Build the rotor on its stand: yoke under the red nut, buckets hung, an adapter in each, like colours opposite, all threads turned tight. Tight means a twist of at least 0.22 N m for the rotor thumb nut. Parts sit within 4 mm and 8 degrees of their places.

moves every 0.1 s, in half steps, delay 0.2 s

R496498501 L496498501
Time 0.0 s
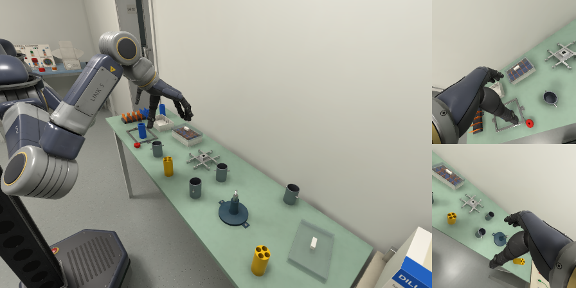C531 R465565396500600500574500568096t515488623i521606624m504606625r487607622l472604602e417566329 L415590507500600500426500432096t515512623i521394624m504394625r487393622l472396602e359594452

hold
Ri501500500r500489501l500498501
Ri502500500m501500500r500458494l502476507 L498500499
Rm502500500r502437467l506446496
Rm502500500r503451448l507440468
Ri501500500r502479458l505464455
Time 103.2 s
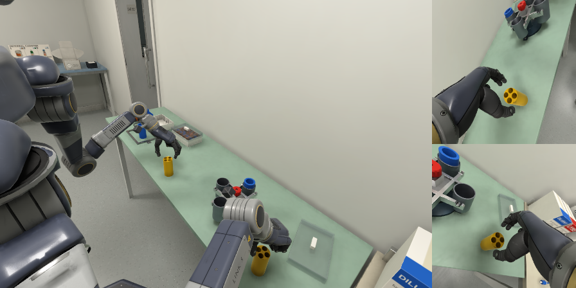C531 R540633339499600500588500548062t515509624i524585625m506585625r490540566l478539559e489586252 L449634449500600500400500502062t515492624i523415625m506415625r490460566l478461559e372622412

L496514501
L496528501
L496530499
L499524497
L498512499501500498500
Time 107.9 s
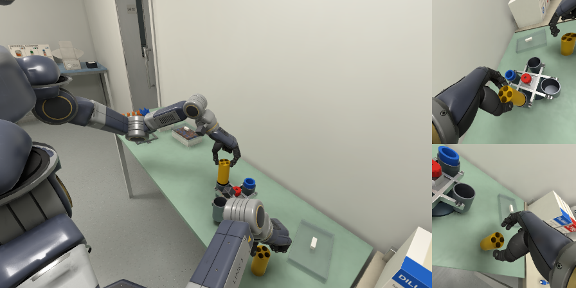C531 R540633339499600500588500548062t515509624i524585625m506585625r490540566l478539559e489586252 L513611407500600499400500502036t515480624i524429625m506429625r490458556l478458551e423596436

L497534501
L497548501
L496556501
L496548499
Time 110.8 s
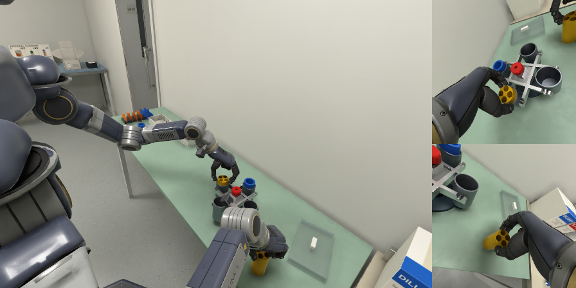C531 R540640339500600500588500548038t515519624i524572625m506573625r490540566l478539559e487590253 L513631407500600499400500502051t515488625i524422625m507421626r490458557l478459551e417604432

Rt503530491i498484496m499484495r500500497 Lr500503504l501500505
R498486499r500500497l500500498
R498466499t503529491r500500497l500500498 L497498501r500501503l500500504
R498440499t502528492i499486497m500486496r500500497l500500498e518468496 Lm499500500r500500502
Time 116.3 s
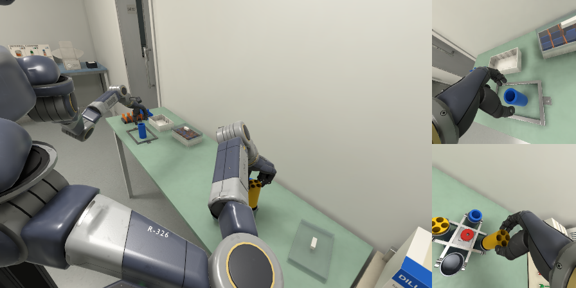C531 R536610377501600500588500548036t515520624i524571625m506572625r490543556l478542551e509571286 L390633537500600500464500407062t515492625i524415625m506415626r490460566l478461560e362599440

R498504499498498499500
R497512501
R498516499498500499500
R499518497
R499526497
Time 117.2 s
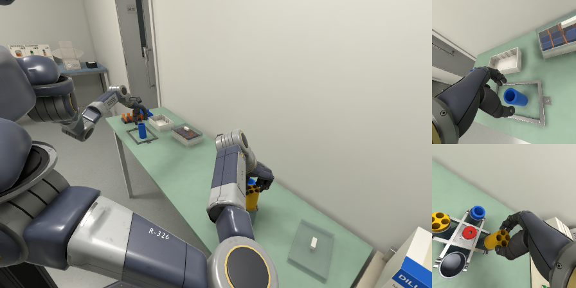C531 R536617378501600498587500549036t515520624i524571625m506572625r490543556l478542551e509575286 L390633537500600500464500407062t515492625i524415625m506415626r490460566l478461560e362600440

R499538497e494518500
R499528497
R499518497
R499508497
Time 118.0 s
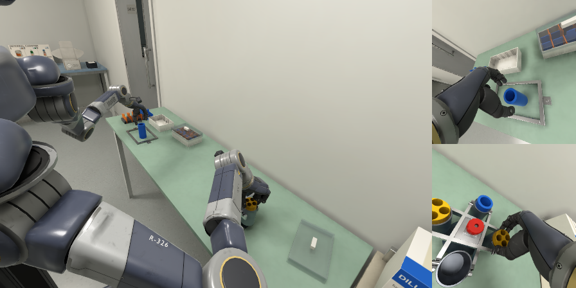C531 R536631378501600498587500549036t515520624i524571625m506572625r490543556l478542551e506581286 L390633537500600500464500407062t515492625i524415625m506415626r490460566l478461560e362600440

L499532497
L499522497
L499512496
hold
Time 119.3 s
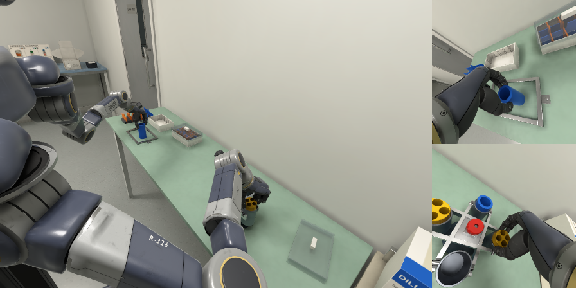C531 R536631378501600498587500549041t515518625i524573625m506574625r490543556l478542551e506580286 L390640537500600500464500407039t515481625i524427625m506427626r490460566l478461560e363602439

Rr500499505l500499504 Lt503468490i498513496m500514494r500500497
Rt500499500r500499503l500499503 Lt502470491r500500497l501500497
Rr500501504l500501504 Lt502470491i498516496m500516495r500500497
Rm501501500 L499486497500502500500l500500498
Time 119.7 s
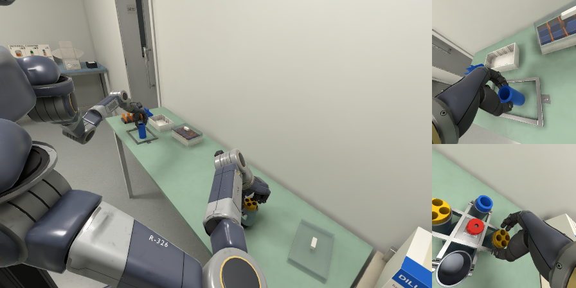C531 R536631378501600498587500549056t515511625i524582625m506582625r490540560l478540554e506580286 L390640537500600500464500407036t515480624i524429625m506429625r490460563l479461557e363602439

Rr500501503l500500502 L499466497500506500500t502472492i498515497m500516495r500500497l500500498
Rr500500502l500500501 L498440499500510500500t502474493i499513497m500514495l500500498
L499416497500514500500t501477494i499512497m500513496r500499497l500499498
Rr500499501l501500501 L501400496500516500500t501479495i498511497m499511496l500499498
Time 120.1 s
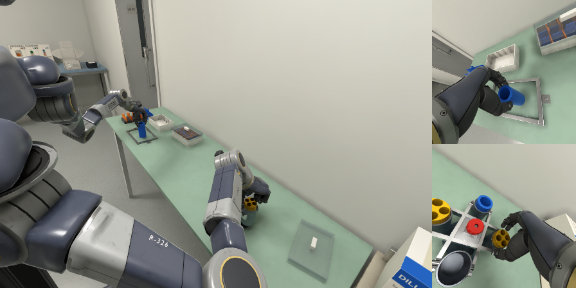C531 R536631378501600498587500549056t515511625i524582625m506582625r490542564l478540558e506580286 L390637537500600500462500408036t515480624i524429625m506429626r490460560l479460555e362601439

Rr500499501 L503392492500518500500t501481496i498510498m499511497e486452529
R499490497 L513398481500520500500t501482496i498509498m500510497r500499499l500499498e485456525
R499474497l500499501 L527408463500522500500t501483496e490470516
R503460486 L545430443500522500500t501482496r500498499l500499499e497492503
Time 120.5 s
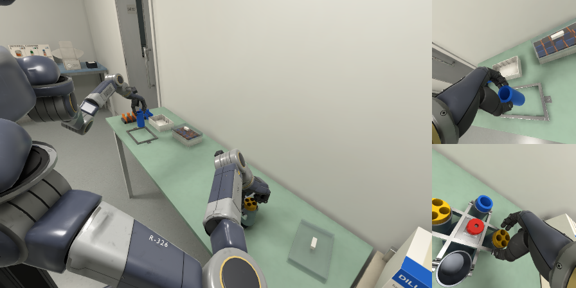C531 R536631378501600498587500549057t515511625i524582625m507583625r490541565l479540559e506580286 L390617537500600500451500413036t515480624i524429625m506429626r490459557l478459552e360593445

R507452467 L557460426500522500500t502480496e501512492
R513456443502500501500 L564482416498520499500t502478495i499510498m500511497
R517468424 L567494413498518499500i499511498r499499500
R519478412e481492426 L569498414500518500500m499512496
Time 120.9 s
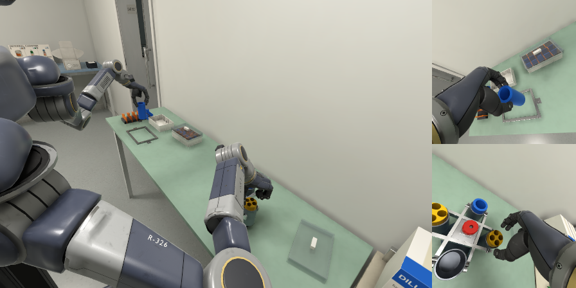C531 R537623375501600498587500549057t515511625i524582625m507583625r490540566l478539559e507577283 L400602526500600501437500422036t515481624i524429625m506429626r490458556l478458551e358591445

R520482410e476490422 L569500414500518500500
R521484414501500503500e471494429 L567500413498518499500
R517484424e472494440 L567500415498518499500t501480496i498509498m500510497
R514486439 L569500416498518499500
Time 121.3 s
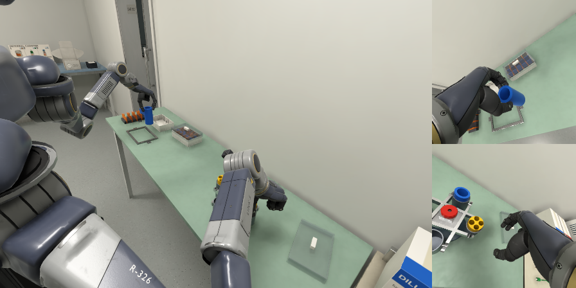C531 R541617357501600499587500549057t515511625i524582625m507583625r490540566l478539559e503575266 L415602507499600501427500432036t515480624i524429626m506429626r490457556l478458551e361598441

R508492456 L566500417498518499500e519516494
R505496474 L566500417498518499500e520512496
R501496490 L566500417501518498500e526512498
L567500415501518498500e529510501
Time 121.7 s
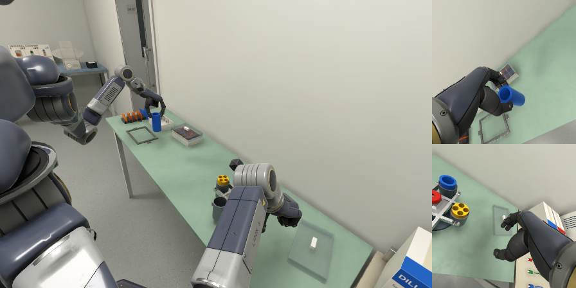C531 R544615343500600500587500549057t515511625i524582625m507583625r490540566l478539559e497575256 L430602488499600500418500443036t515481624i524429626m506429626r490457556l478458551e365602439

L565498414498518499500e532506505
L565498414498518499500e536502506
L565500414500518500500e537502508
L564500416500518500500t501481496i499509498e543500510
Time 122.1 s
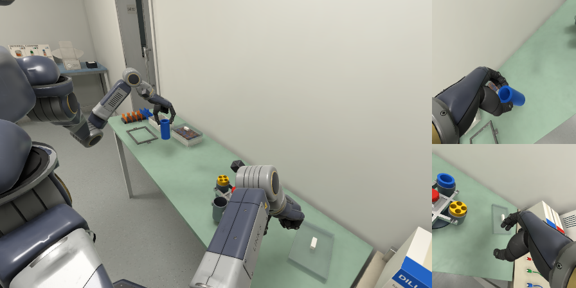C531 R545614342500600500587500549057t515511625i524582625m507583625r490540566l478539559e497574255 L445602470500600500411500454036t515481624i524429626m506429626r490457556l478458551e371605438

L564498416498518499500e547496512
L563498414498516499500e549494512
L563500414501516498500e553492512
L563500414501518498500
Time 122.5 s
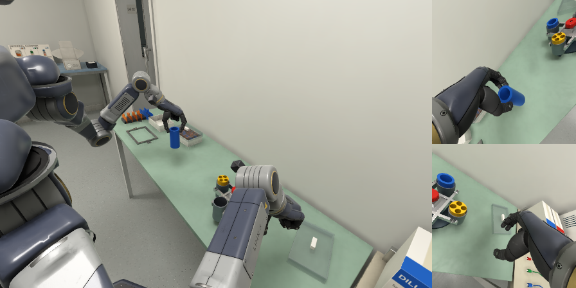C531 R545615342500600500587500549057t515511625i524582625m507583625r490540566l478539559e497574255 L460602451500600500406500467036t515481624i524429626m506429626r490457556l478458551e380605441

L561498413500518500500
L561498413500518500500
L559500412498518499500
L559500412498518499500e568480498
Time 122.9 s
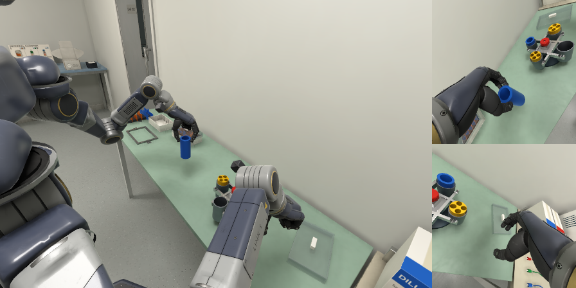C531 R545615342500600500587500549057t515511625i524582625m507583625r490540566l478539559e497574255 L475602432500600500402500480036t515481624i524429626m506429626r490457556l478458551e393602443

L557498412501518498500e569476496
L557498412501518498500e572478488
L558500410498518499500e574480481
L557498412498518499500e573478476
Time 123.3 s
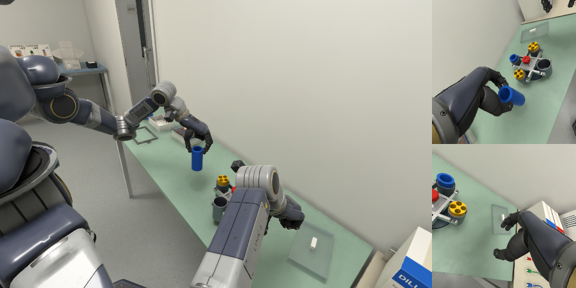C531 R545615342500600500587500549057t515511625i524582625m507583625r490540566l478539559e497574255 L488603412500600500400500494036t515481624i524429626m506429626r490457556l478458551e409598442

L555498411501518498500e571478471
L554504417501516498500e562482466
L548514426499516497500e549488466
L533524448499514497500
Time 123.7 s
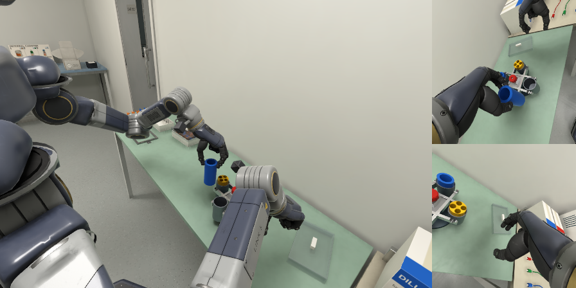C531 R545615342500600500587500549057t515511625i524582625m507583625r490540566l478539559e497574255 L502603392499600500400499508036t515481624i524429626m506429626r490457556l478458551e425593437

L512532477501510498500
L501526496500506500500
L497512503
hold
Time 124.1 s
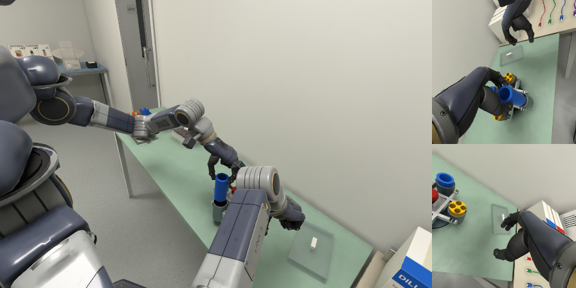C531 R545615342500600500587500549057t515511625i524582625m507583625r490540566l478539559e497574255 L510608380500600500402500518036t515481624i524429626m506429626r490457556l478458551e432593431

L496498501
hold
hold
hold
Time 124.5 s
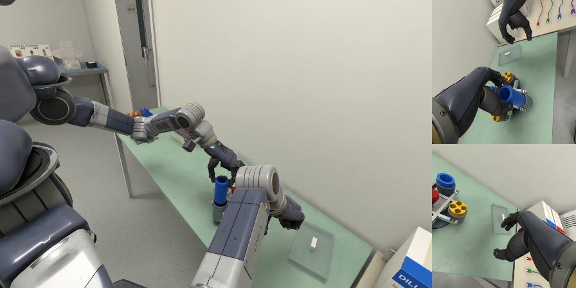C531 R545615342500600500587500549057t515511625i524582625m507583625r490540566l478539559e497574255 L510610380499600500402499519036t515481624i524429626m506429626r490457556l478458551e431593431

R495498503 L494498504
hold
hold
hold
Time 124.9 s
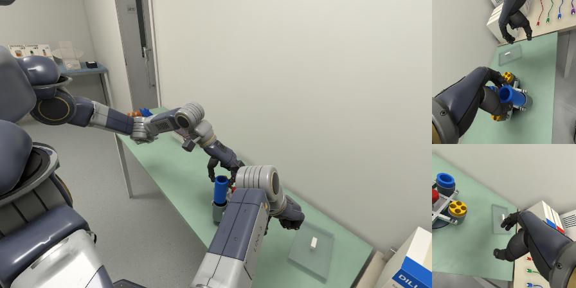C531 R545615342500600500587500549057t515511625i524582625m507583625r490540566l478539559e497574255 L510610381499600500402499519036t515481624i524429626m506429626r490457556l478458551e431594431

R497498501 L500504500498500499500
L502512501496500499500
L501516503
L497518501
L497526501
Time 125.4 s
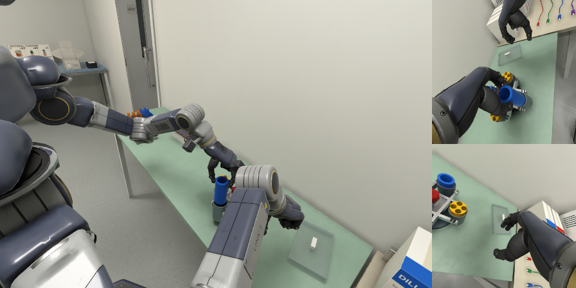C531 R545615342500600500587500549057t515511625i524582625m507583625r490540566l478539559e497574255 L510611381500600499402500519036t515481624i524429626m506429626r490457556l478458551e430595431

L497534501
L496546499
L496554499
L497550501e482518496
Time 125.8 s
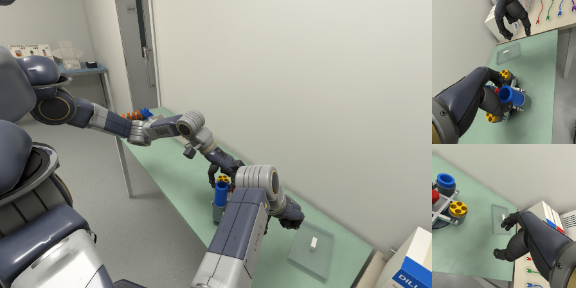C531 R545615342500600500587500549057t515511625i524582625m507583625r490540566l478539559e497574255 L510617381500600498402500519036t515481624i524429626m506429626r490457556l478458551e428598430

L497540501
L497528501
L497518501
L497508501
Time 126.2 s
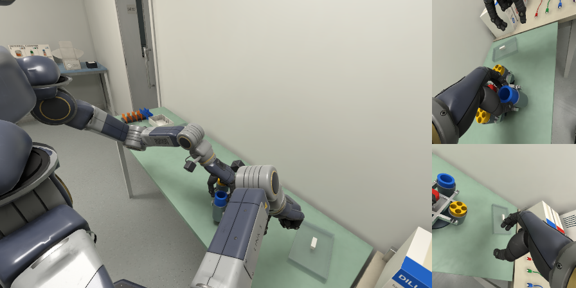C531 R545615342500600500587500549057t515511625i524582625m507583625r490540566l478539559e497574255 L510628381500600498402500519036t515481624i524429626m506429626r490457556l478458551e424603429

L496502501
hold
hold
Lt500486497i499507498m500507498
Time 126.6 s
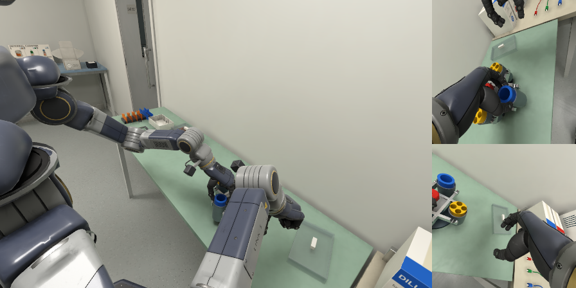C531 R545615342500600500587500549057t515511625i524582625m507583625r490540566l478539559e497574255 L510631381500600498402500519036t515481624i524429626m506429626r490457556l478458551e422604429

Lt500495499i500502499m500502499
Lt500501500i500499500m500499500
Lt500502500i500498500m500498500
Lt500503500i500497500m500497500
L498496499t500504500i500496500m500496500
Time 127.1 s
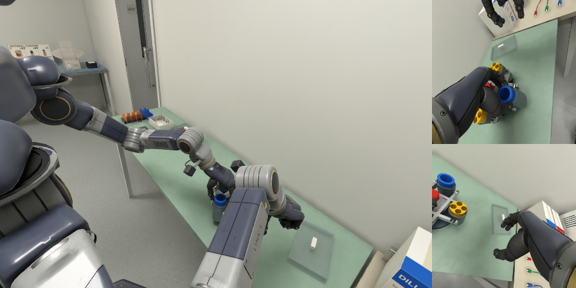C531 R545615342500600500587500549057t515511625i524582625m507583625r490540566l478539559e497574255 L510631381500600498402500519039t514482624i524428625m506428626r490457556l478458551e422604429

L498480499t501510500i500488500m500486500r500502503l501502504
L496462499t501512500i500485500m500484499r500501503l500501503
L485442493t500509500m501489499r500502506l501502505
L470430483502500501500t500504500r500501504l500501503
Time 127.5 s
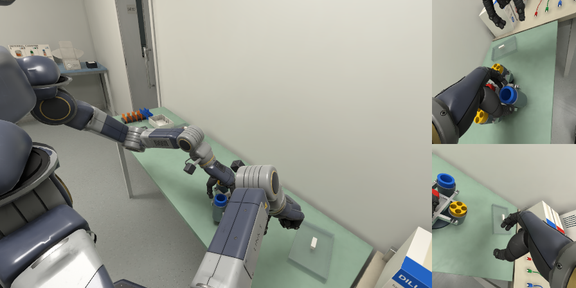C531 R545615342500600500587500549057t515511625i524582625m507583625r490540566l478539559e497574255 L510628381500600498402500519057t515490624i524419626m506418626r490458558l478460553e423603429

L447442469l500500503e510484508
L429458461r500500502l500500503e499496504
L425470460r500500502l501500502e496504499
L431480462502500501500r500500502
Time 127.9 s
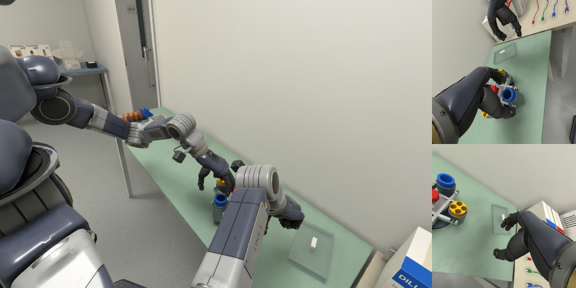C531 R545615342500600500587500549057t515511625i524582625m507583625r490540566l478539559e497574255 L502615376500600499402500519071t515496624i524411625m507410625r490459563l478460557e426600430

L447486469r500500502l501500501
L465490480
L482496492
L492498497500502500500
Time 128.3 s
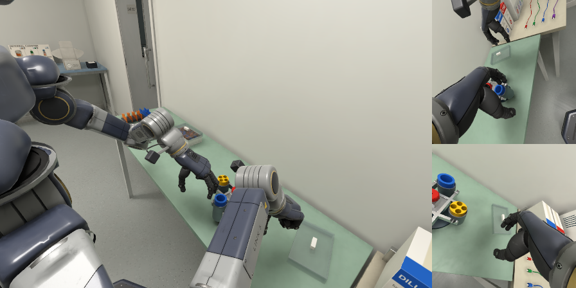C531 R545615342500600500587500549057t515511625i524582625m507583625r490540566l478539559e497574255 L489611368500600500402500519071t515496624i524411625m507410625r490459565l479461559e426601429

hold
hold
hold
hold
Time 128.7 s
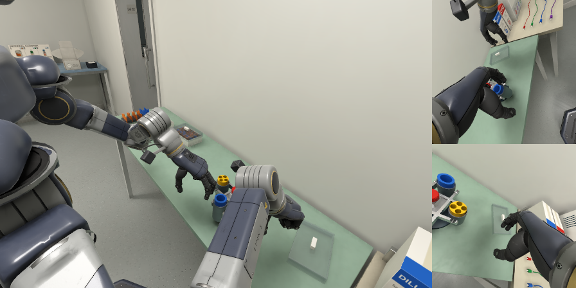C531 R545615342500600500587500549057t515511625i524582625m507583625r490540566l478539559e497574255 L488611367500600500402500519071t515496624i524411625m507410625r490459566l479461559e426601429

hold
L497500501
hold
hold
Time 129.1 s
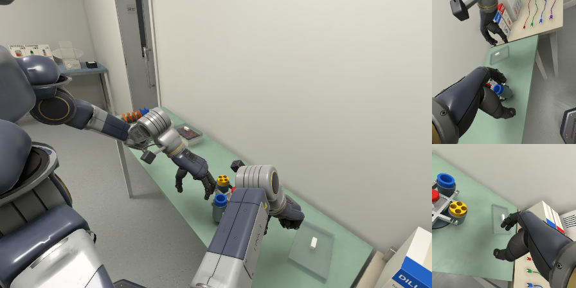C531 R545615342500600500587500549057t515511625i524582625m507583625r490540566l478539559e497574255 L488611367500600500402500520071t515496624i524411625m507410625r490459566l479461559e426601429

hold
hold
hold
hold
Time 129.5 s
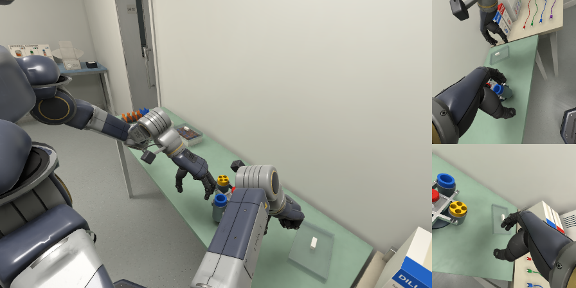C531 R545615342500600500587500549057t515511625i524582625m507583625r490540566l478539559e497574255 L488611368500600500402500520071t515496624i524411625m507410625r490459566l479461559e426601429

done
